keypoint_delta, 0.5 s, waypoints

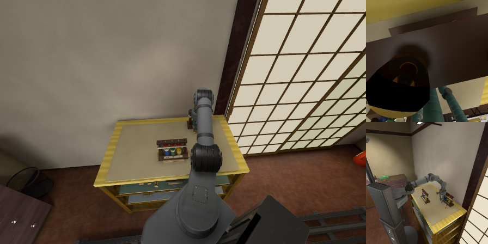R 112 811 744, 0 100 0, 82 0 58, 32. Base. Camera 866, 0 70 71, 100 0 0

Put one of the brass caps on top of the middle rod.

R500526500525500519473500482
